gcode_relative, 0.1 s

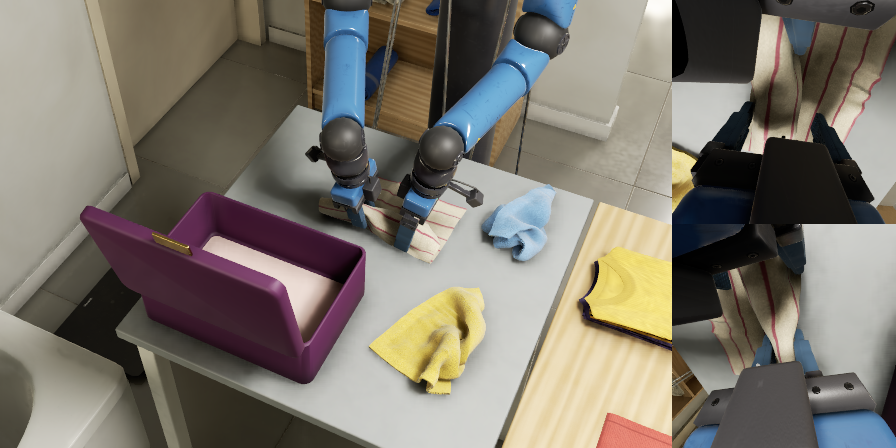R 454 27 30, -21 9 -97, 98 5 -20, 29. L 429 120 18, 1 -17 -98, -100 -5 0, 85. Base. Camera 1448 541 1225, -58 -34 -74, -50 87 0

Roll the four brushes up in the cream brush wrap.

T2 G91 G1 X0.6 Y0.1 Z0.0 A0.0 B0.0 C0.0 S81.7
